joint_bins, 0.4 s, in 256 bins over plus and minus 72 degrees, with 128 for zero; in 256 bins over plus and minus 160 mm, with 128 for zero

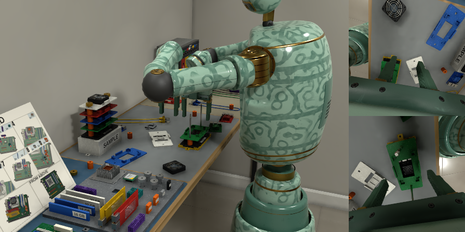R joints 81 7 -84 115 117 -123 58, 330 34 110, 0 2 -100, -100 0 0, 87. L joints 92 51 -80 131 129 -119 30, 379 192 171, 1 1 -100, 100 0 1, 45. Torso joints 292. Base. Camera -210 1570 698, 36 -87 -34, -92 -38 1

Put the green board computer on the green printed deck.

152 135 136 132 158 125 131 152 128 127 128 128 128 128 129 105 128 128 128 128
